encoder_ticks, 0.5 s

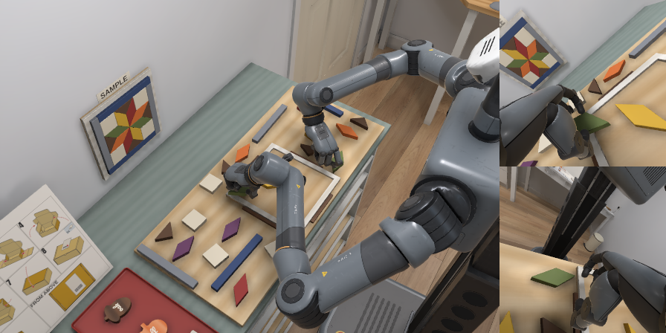R joints 46 54 -56 112 104 -88 -86, 406 -107 57, 0 0 -100, -85 53 0, 25, tips 17 18 108, 27 75 109, 6 44 75, -13 40 66. L joints 35 54 -56 117 25 -67 62, 561 126 69, 1 0 -100, -99 15 0, 17, tips 17 -22 108, 26 -68 109, 6 -44 64, -13 -42 57. Torso joints 675. Camera 133 831 1181, 31 -55 -77, -86 -50 1
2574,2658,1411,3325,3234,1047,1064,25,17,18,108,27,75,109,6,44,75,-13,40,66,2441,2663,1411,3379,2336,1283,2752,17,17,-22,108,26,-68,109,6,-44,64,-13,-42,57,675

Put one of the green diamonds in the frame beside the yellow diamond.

2531,2723,1407,3381,3235,1028,977,25,17,18,108,26,75,109,6,44,75,-13,40,66,2412,2563,1346,3442,2189,1085,2946,2,18,-30,106,25,-60,106,6,-45,64,-13,-43,56,675
